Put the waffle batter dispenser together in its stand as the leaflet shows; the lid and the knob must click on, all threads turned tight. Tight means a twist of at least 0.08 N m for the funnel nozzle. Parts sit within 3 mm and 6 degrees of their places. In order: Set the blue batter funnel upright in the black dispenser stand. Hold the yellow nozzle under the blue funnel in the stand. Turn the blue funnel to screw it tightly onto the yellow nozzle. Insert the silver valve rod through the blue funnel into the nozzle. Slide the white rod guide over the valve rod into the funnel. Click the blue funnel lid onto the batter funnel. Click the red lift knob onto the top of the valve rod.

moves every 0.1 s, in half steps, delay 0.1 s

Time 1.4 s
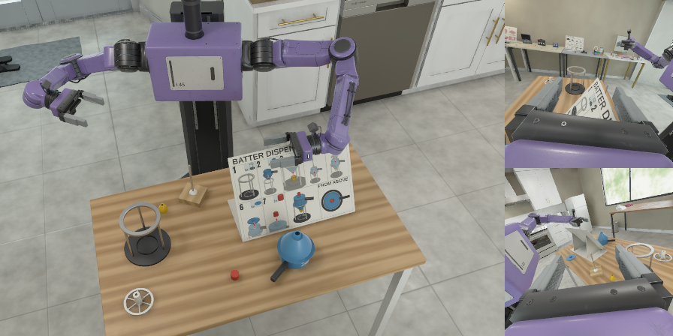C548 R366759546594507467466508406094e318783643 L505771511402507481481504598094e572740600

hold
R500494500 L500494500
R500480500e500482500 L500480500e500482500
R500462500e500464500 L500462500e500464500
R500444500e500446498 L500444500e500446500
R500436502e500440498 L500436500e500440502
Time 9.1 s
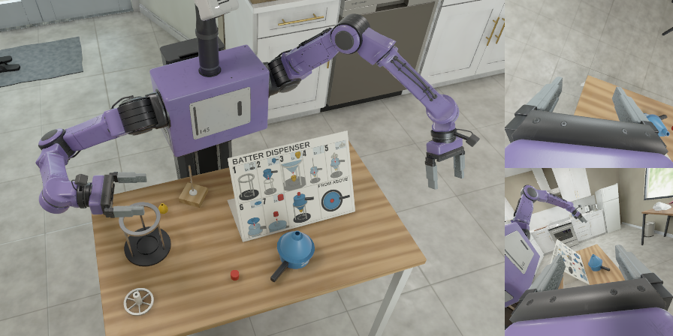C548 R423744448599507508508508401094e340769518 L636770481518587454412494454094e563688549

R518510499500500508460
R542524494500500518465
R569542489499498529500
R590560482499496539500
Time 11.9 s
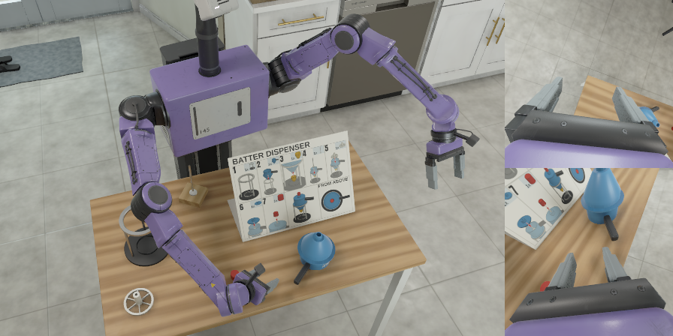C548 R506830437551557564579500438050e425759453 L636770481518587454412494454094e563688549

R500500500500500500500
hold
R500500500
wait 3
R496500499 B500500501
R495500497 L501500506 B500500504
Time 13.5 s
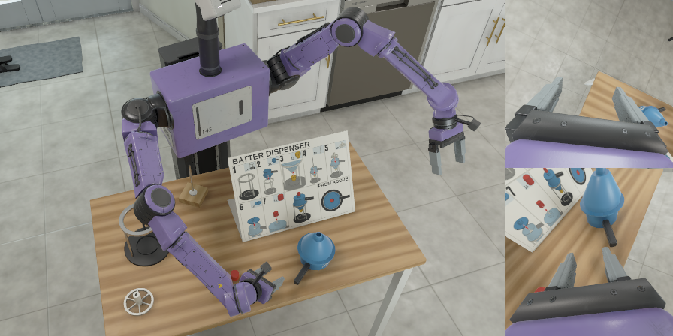C548 R510830438549557566581500441050e427758449 L643770497522587456416494446094e564687558

R456500482500510500500e451480487 L505500515 B500500524
R451500481500510500500 L503500514500498500500 B500500525
R449500477500512500500 L502500512 B500500525
R446500476500512500500 B500500525
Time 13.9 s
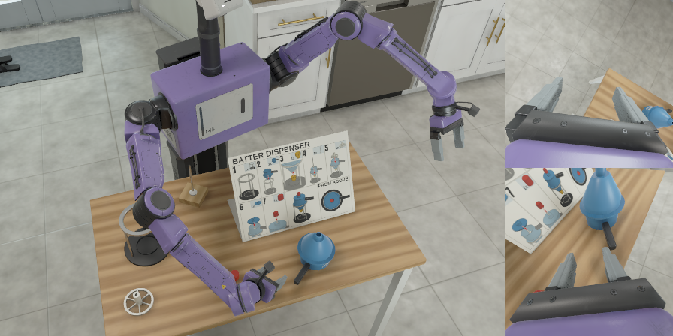C548 R512830439548557567582500442050e428756446 L647770512525587458421494440094e564687566

R444498476500512500500 B500500525
R444500476500512500500 B500500524
R444498476500512500500 L500500498 B500500523
R446500476500512500500 L499500494 B500500521
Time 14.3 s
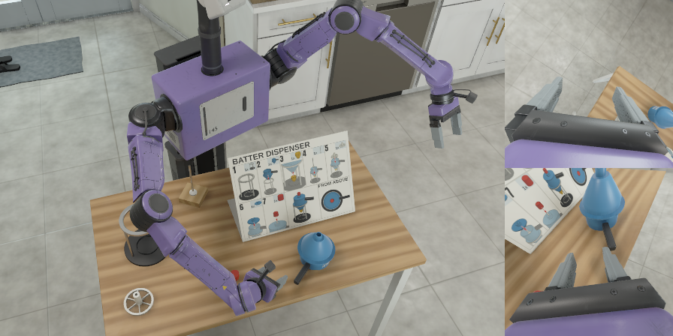C548 R512830439547557567582499442050e427754441 L651770526528587460425494434094e563687574

R447498478500512500500 L498500492 B500500520
R451500479500512500500 L498498488500502500500 B500500518
R453500481500510500500 L497498486 B500500516
R458500482500510500500 L497500482500504500500 B500500513
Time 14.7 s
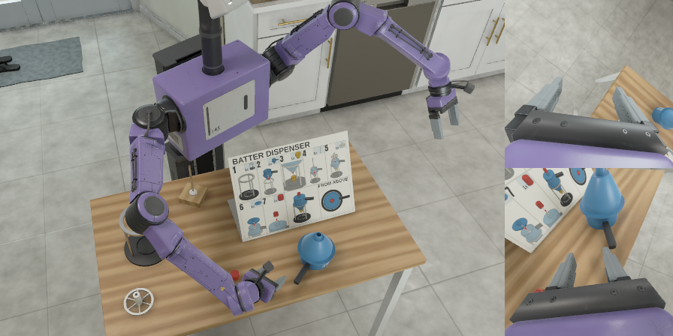C548 R511830438548557566581499442050e424752438 L652770537531587461429494430094e562687580

R462500483502508502500 L496500480 B500500510
R467500486502508502500 L498500478500504500500 B500500507
R471500487 L497500476 B500500504
R476500490500504500500 L497500476500504500500
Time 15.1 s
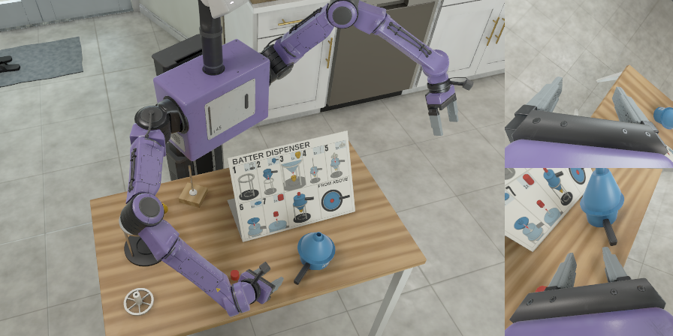C548 R509830437549557565580500440050e422752437 L653770540531587462430494429094e562687582

R482500493 L497500476
R487500494500502500500 L498498480
R491500498500502500500 L497500484500502500500
L498500492
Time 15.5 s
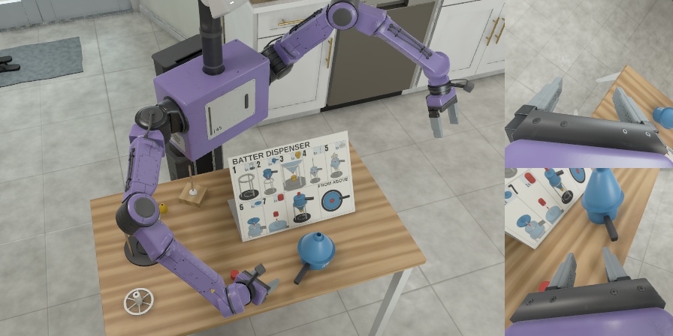C548 R506830436550557565579500439050e419751437 L652770537530587461429494430094e562688580

hold
hold
hold
R521500494499494506500
R545500489500490510500
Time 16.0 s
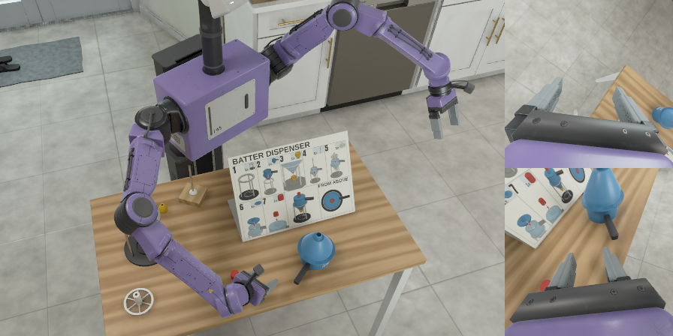C548 R505830436551557564578500438050e418751437 L652770535530587461428494430094e562688580

R577500487500488508500
R596502491500488502500
R599502497499490496500
R586500500500494492500
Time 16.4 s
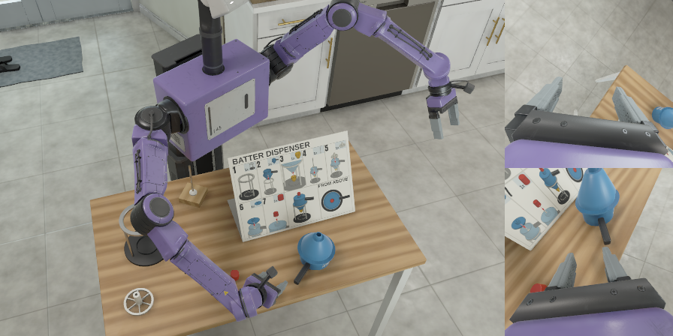C548 R514830434545559567582503442050e431753438 L652770535530587461429494430094e562688580

R555500501
hold
R510500500
R504500499500500498500
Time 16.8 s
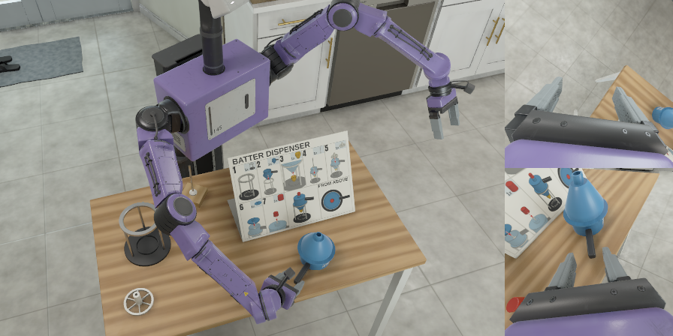C548 R525830434545557569583501445050e442757441 L652770536530587461429494430094e562688580

hold
hold
hold
R509514517
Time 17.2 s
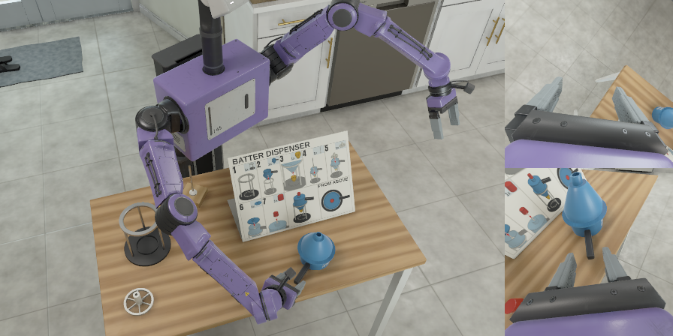C548 R525830434545557568583500445050e443758442 L652770535530587461429494430094e562688580

R521528533
R533544553
R540550559
R538548558
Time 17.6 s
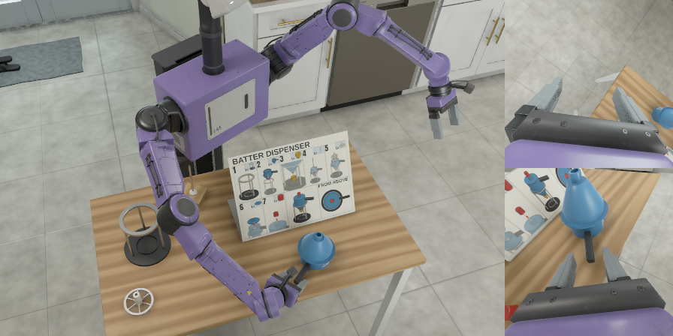C548 R528833438545557569584500445050e444760443 L652770535530587461429494430094e562688580

R532540549498502500500
R526532540
R521526533
hold
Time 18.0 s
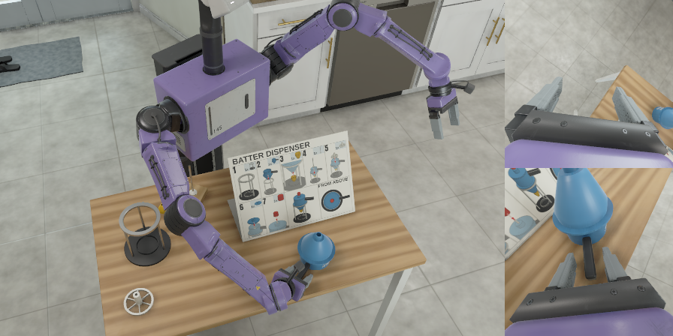C548 R533840446545558568583500445050e448764445 L652770536530587461429494430094e562688580

hold
R503504504
R500502502500500500460
R500500502500500500460
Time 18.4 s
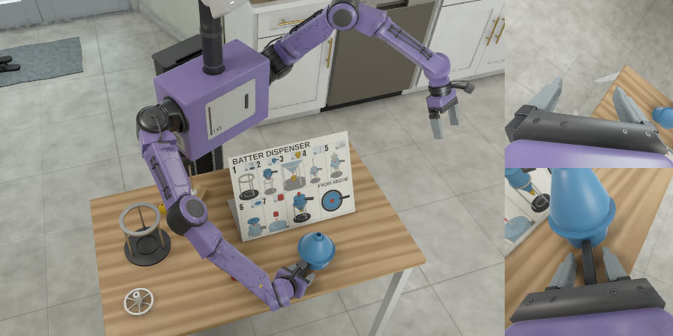C548 R535842448545558568583500444050e449765446 L652770535530587461429494430094e562688580

R500500500500500500464
hold
R500494500
R500468500
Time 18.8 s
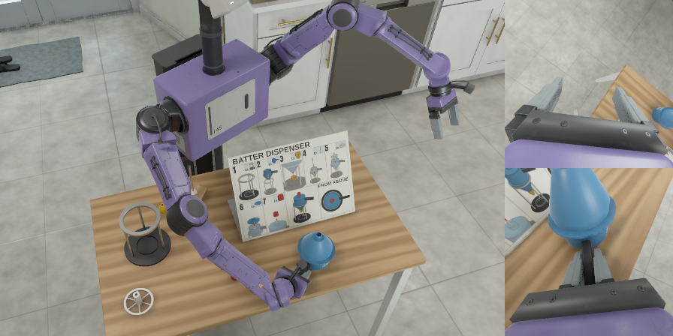C548 R535842449545558568583500444022e449765446 L652770535530587461429494430094e562688580

R500438500
R500414500
R498410500
R498432500
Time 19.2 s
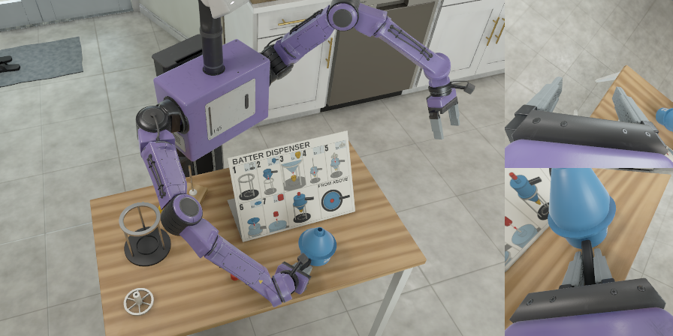C548 R535834448545558567583500444022e446760443 L652770535530587461429494430094e562688580

R498460500
hold
hold
hold
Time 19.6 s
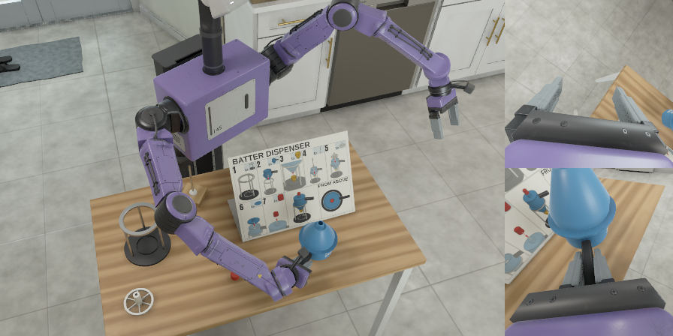C548 R535828449545558568583500444022e443755441 L652770535530587461429494430094e562688580

R500498500502500498500
hold
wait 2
R500478492492500502500
R501452484485500505500
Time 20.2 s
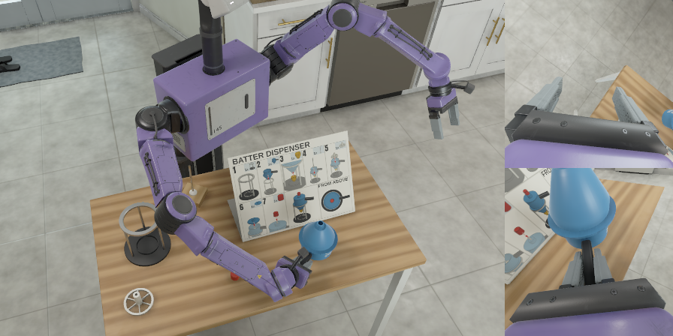C548 R535828448546558568583500444022e443755441 L652770535530587461429494430094e562688580

R498418470471498508500
R491396463463498507500
R477380456456496506500
R465374454452496505500
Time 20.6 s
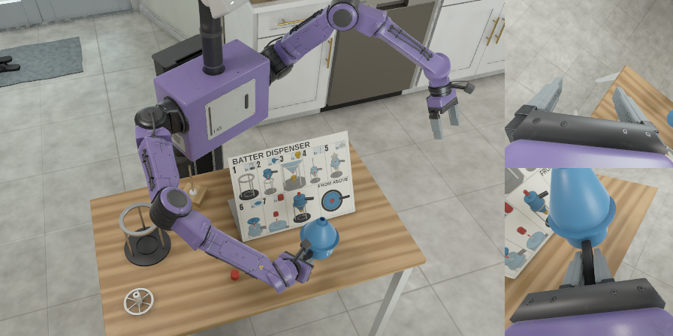C548 R535818445543567560583495445022e440746439 L652770535530587461429494430094e562688580

R452374450450496504500
R441378448449496502500
R432384444449494498500
R426390443450494495500
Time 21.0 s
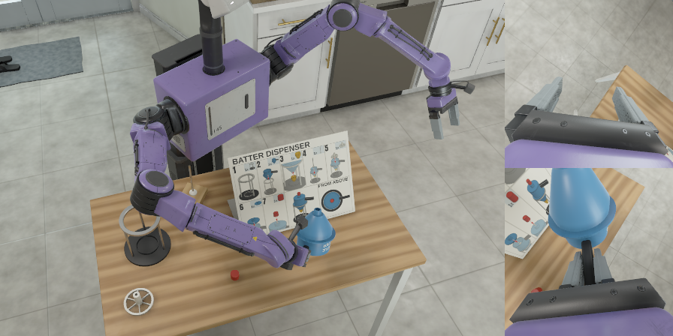C548 R529799437540582540585483450022e430728438 L652770535530587461428494430094e562688580

R425396437451494491500
R424404433451494489500
R427414427450496485500
R432422422452496483500
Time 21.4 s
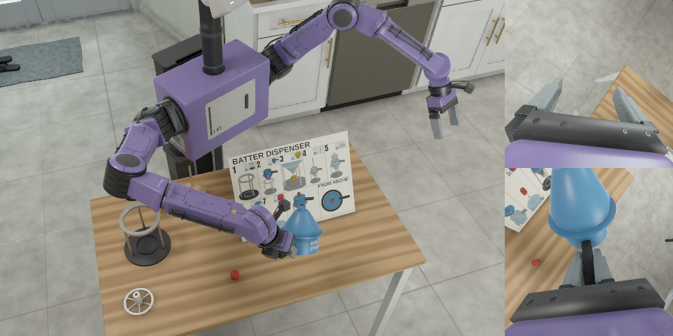C548 R517783428543589518585467459022e415716441 L652770535530587461428494430094e562688580

R441434418456498482500
R451444418460498481500
R463458428466498484500
R474470440473500487500
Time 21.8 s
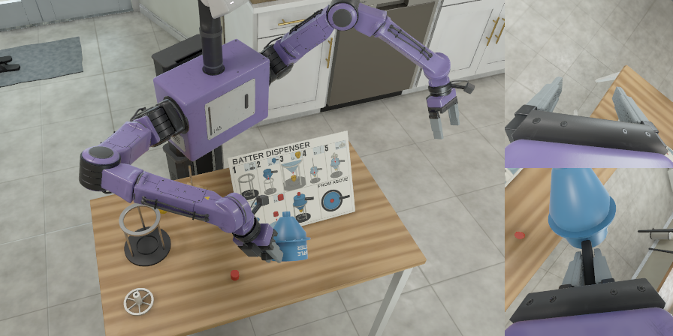C548 R507772416550586496582451471022e401715444 L652770535530587461428494430094e562688580

R486482462482500491500
hold
hold
hold
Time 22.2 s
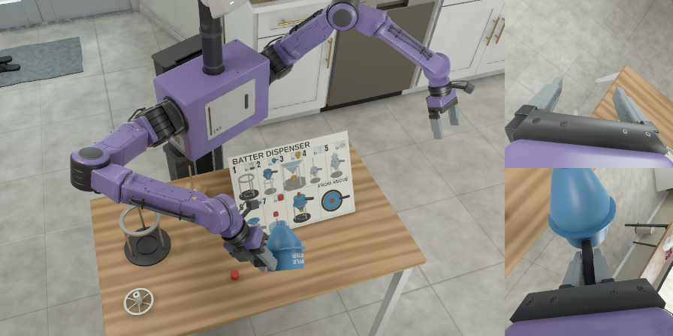C548 R504768408555582486579443478022e395716445 L652770535530587461429494430094e562688580

R498498500
hold
B499500501
B493500507
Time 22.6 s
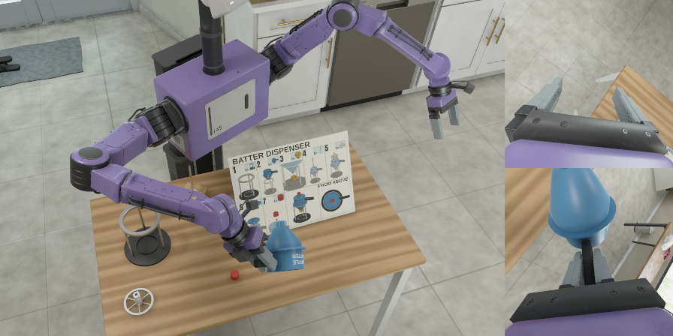C548 R504768408555582485579443478022e395717445 L652770535530587461429494430094e562688580

B481500519
R499496504 B466499534
R498492511 L494494513 B453498547
B443497557
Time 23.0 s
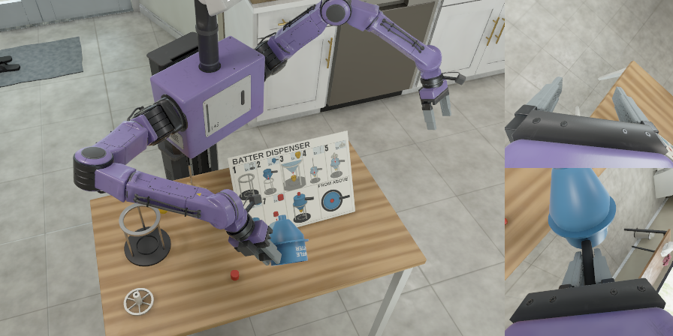C548 R508769417556582490580443483022e396717448 L648771553532587464433494426094e557688589

B436496562
R498498502 L497498505 B433496564
B434496562
B439497557
